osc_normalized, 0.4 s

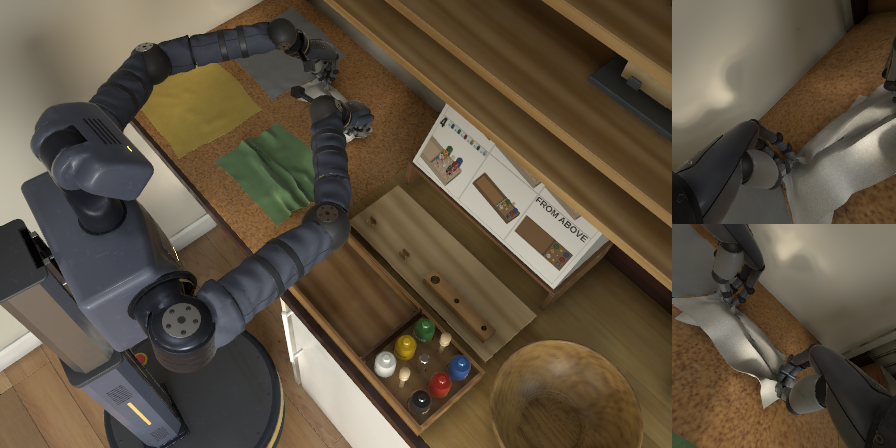R 658 147 23, 3 1 -100, 96 29 3, 0, tips 18 46 121, 23 61 125, 8 58 125, -10 43 56, -22 41 51. L 700 332 22, 0 0 -100, -100 5 0, 0, tips 16 -45 122, 26 -54 125, 2 -50 123, -10 -43 56, -22 -42 51. Base. Camera 67 -691 1332, 27 42 -87, 84 -55 0

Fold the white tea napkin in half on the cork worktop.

[0.002, -0.152, -0.003, -0.007, 0.024, -0.001, 1.00, 0.000, 0.000, 0.000, 0.000, 0.000, 0.000, 0.000, 0.000, 0.000, 0.000, 0.000, 0.000, 0.000, 0.000, 0.000, 0.002, -0.134, 0.001, 0.000, 0.000, 0.000, 1.00, 0.000, 0.000, 0.000, 0.000, 0.000, 0.000, 0.000, 0.000, 0.000, 0.000, 0.000, 0.000, 0.000, 0.000, 0.000, 0.000, 0.000, 0.000]
